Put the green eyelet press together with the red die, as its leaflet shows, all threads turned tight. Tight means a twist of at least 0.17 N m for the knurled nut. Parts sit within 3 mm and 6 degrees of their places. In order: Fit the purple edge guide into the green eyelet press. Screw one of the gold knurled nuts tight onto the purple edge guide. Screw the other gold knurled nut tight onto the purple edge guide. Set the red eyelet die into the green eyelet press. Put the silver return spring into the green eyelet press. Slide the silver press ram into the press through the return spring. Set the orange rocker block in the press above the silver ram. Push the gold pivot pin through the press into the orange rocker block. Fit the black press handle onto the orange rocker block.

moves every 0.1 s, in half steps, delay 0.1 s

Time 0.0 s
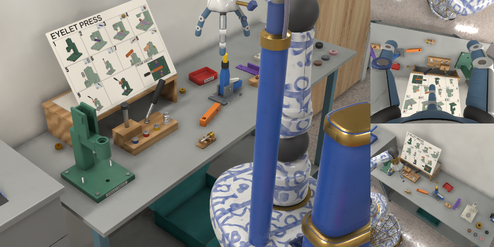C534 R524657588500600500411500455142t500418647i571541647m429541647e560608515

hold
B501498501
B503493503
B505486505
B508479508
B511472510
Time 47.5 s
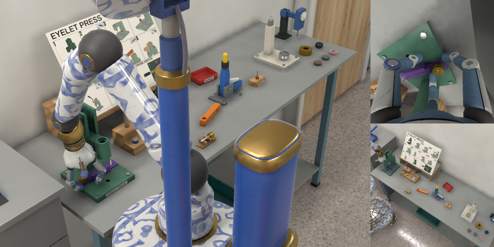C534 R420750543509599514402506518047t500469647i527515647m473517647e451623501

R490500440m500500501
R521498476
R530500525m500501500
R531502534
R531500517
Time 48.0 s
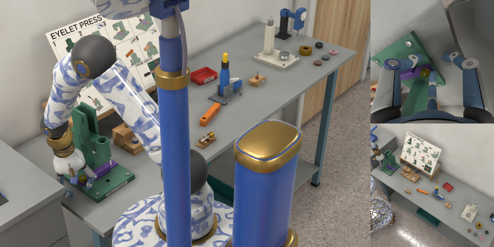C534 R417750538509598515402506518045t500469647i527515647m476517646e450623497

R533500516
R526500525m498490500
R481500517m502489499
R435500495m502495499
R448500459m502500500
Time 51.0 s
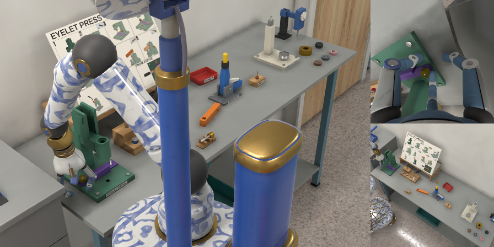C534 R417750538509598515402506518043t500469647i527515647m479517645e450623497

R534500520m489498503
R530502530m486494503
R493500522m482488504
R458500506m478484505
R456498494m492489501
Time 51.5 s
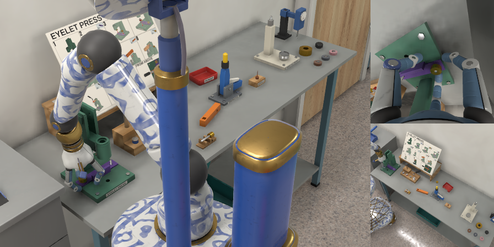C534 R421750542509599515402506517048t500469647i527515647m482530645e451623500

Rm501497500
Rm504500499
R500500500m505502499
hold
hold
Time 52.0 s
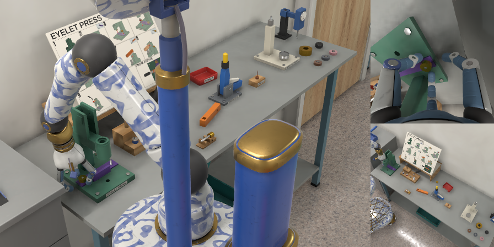C534 R415750542509599515402506518047t500469647i527515647m472515647e449624500

R501500466
R503502442
R515500476
R526500527
R532500536
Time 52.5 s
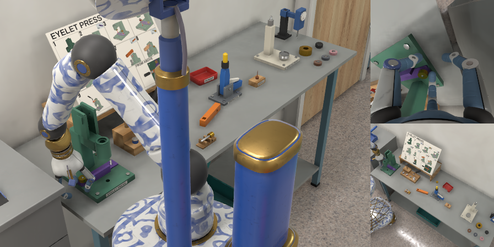C534 R416750535509598515402506518046t500469647i527515647m473516647e450623496

R531500517m496498501
R534500518m492495502e507496502
R529502528m491490502e503500508
R486502522m490484502
R440500498m496486500
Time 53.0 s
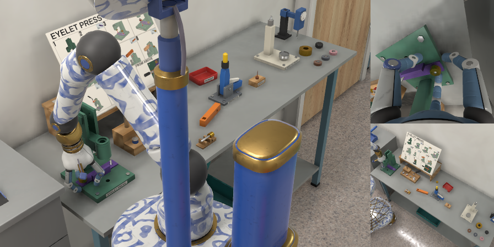C534 R422750542509599515402506518050t500469647i527515647m475526647e452622499

R448500459
R489500438m502500500
R521498476
R530500525
R531502534
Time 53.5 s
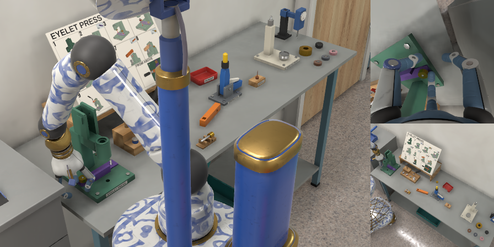C534 R415750535509598515402506518046t500469647i527515647m472514647e449623496

R532500518m494499501
R535500522m488497502
R528502532m485493503
R485502524m480487504
R446500504m476483505
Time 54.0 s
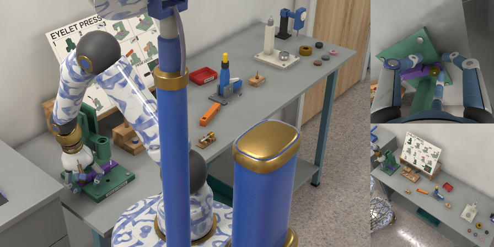C534 R421750541508599515402506516047t500469647i527515647m490532642e452622499

R453500463m485488501
R490500440m499497500
R521498476m505500500
R532500525
R531502534m504499499
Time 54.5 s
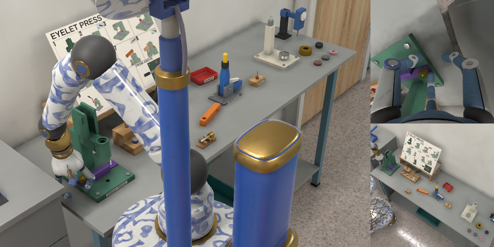C534 R416750536509598515402506518048t500469647i527515647m470516647e450623496

R532500518m499497500
R534500520m494494501
R529502528m491489502
R492500520m487484503
R460498506m481480504
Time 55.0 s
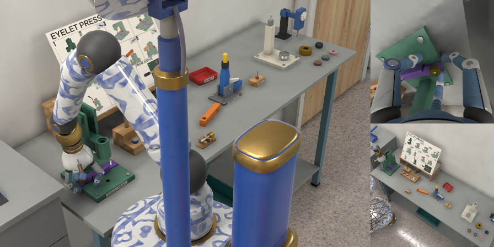C534 R421750541508599515402506517048t500469647i527515647m489532643e452622499

R464500500m482482502
R480500498m493493500
Rm501501500
Rm504504500
R500498500501502502500t500504500i497498500m506503500
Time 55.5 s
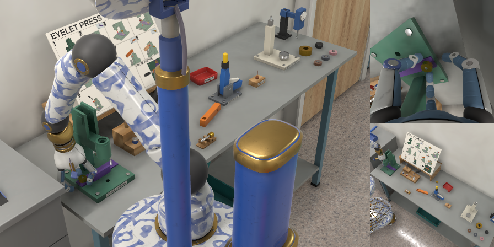C534 R415750542509598515402507518047t500469647i527515647m469511647e449624500

R503494501503514503500t500506500i495497500m507500500
R506492506506532504500t500506500m506498500
R508492510507554508500i496498500m505497500
R508494512508570512500t500504498i495497498m505497498
R504498511508562510500t500501500i498499500m502499500
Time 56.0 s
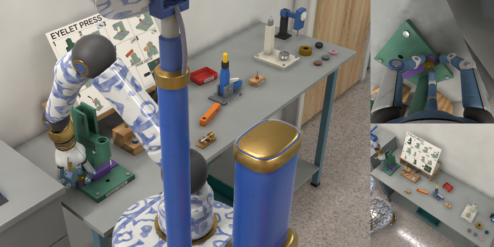C534 R416748543509598516408502540035t500475647i522513647m478513647e449624498

R501502508505544509500
R500502506502524506500i501501501m497500501
hold
hold
R506502504t500503500i497498500m503499500
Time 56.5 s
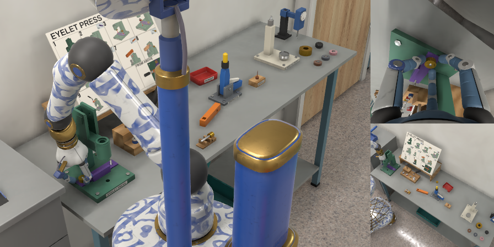C534 R417748545508598517427494568031t500476647i520512647m480512647e447624495

R509502507t500506500i495497500m505498500
hold
Rt500501500i495497500m505497500
Ri499500500m505497500
R503502501500504500500
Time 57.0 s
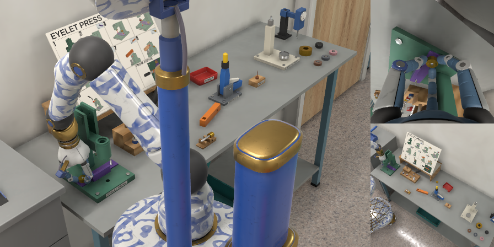C534 R418749546508598517427494568023t500480647i517510647m484510647e448624496

R503502501501524504500m505497499
R502502499505546507500t500507497i491495496m507496496
R500502500505556509500t500517492i479488488m519488487e484508478
R500500500505554509500t500526486i468483478m528482478
R500500500505552509500t500527485i466483475m528480476
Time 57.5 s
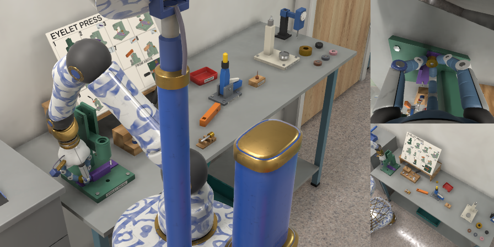C534 R418749546509598517448490585019t500481646i517508647m489509646e446625494

R497500499505550509500t500526485i464485475
R496500499503546509500i463487476m524479478
R498500501497484499500i462489476
Ri460491475m520476479
hold
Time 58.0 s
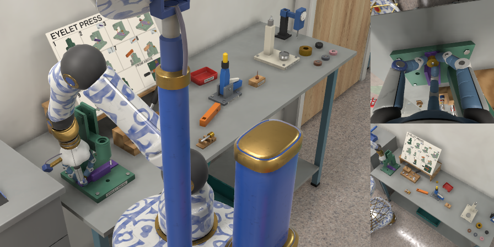C534 R419749546510598517473486595018t500481646i520504646m493511645e444626491

hold
hold
R498498501500498500500t500515493i477492488m515488489
R498498501499492498500t500501499i497499499m502499499
R498498501499488498500t500499500i501500500m499500500
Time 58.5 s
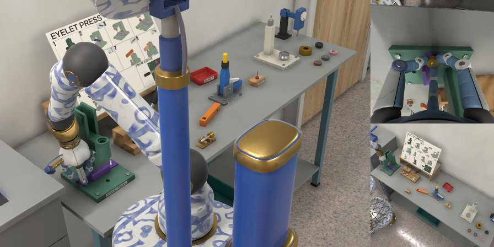C534 R419749546509598517466487593018t500482646i519506646m491509646e445626492

R498498501499486498500t500499500i501501500m499500500
R498498501499478496500t500499500i502501500m499500500
R498500501496468495500t500498499m499501499
R498500501495460493500t500496499i502503499m492503499
R498500501495458493500t500496500i501504500m490503500
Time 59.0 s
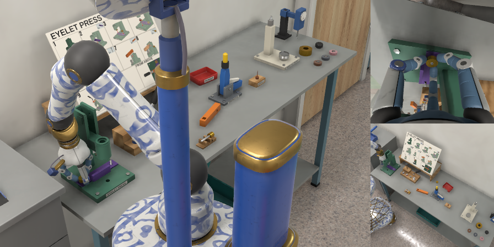C534 R418749546509598517448490585024t500478647i521507647m488511647e446625493

R500502500498466494500t500498501i500504500m492502501
R500500500499476496500t500501501m496500501
Ri499502500
Rt500501500
hold
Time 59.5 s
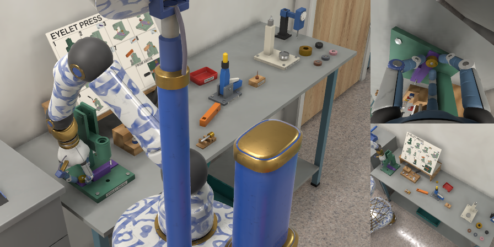C534 R418749546508598517428494569032t500476647i521511646m479513647e447625496

hold
R501500497500498500500t500506500i496498500m504497500
R501500496497498499500
R501498496t500506500m505497500
R500498500500500500500t500506500i496497500m505497500
R500500500t500500499i496497500m505497500
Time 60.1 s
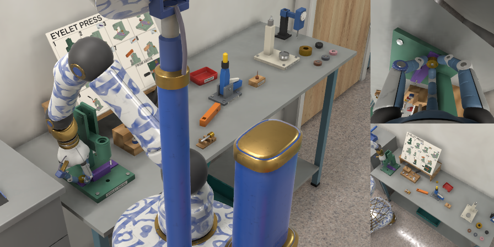C534 R418748545509598516427495568023t500481647i517510647m483510647e448624496

R500500500501504502500t500500499i500499500m505497500
R500500500501524504500t500512494i488493493m512493493
R500500500505544507500t500523489i477487485m523487484
R499500498505554509500t500525486i472485480m527484479
R497500499505556509500t500521489i475487484m522485483
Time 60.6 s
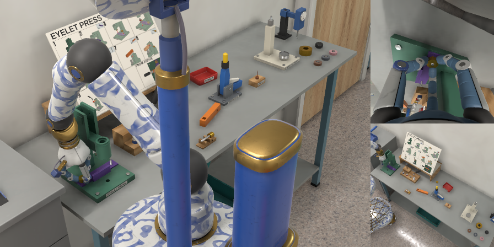C534 R418749545509598517439492579018t500483646i517508646m487509647e447625494

R497500499503554509500t500523487i471487481m524483481
R496498499505550509500t500525486i467487478m524480480
R496500499505546509500t500526485i465487476m525478478
R494500500505544509500i464488477m523478479
R494500502503542508500
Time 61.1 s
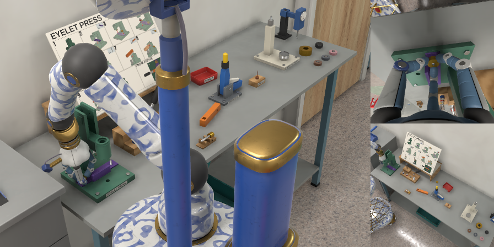C534 R419749545509598517484485598017t500484646i519506646m490510645e445626491

R494500500505538507500i463490476m522477479
R492500503505536507500
R492500503505532507500
R492500503502522506500t501525485i461491475m521476480
R493500505t501525485i460492474m520474479
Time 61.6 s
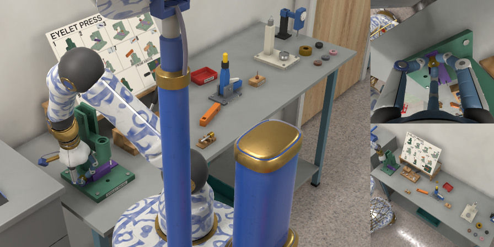C534 R418748545509598516514482597017t500485646i519505646m491512645e443627488

Rt501525485i463493475m522472477
hold
R499500503502500499500t501519490i472492482m522479483
R501498502502492499500t500507497i490498496m507492496
R501498502499484498500t500499500i501500500m500501500
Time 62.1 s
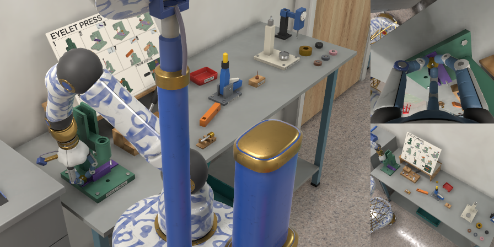C534 R418748545509598516516482597017t500485646i516504646m488512646e442627488

R499498504497476497500t500499500i501501500m499501500
R499498504498468494500t500499499i501501499
R501500502497448492500t500499499i501501499m499501499
R503500501494428489500t500496499i504503500m496502499
R501500502493416486500t500495500i503505501m494500500
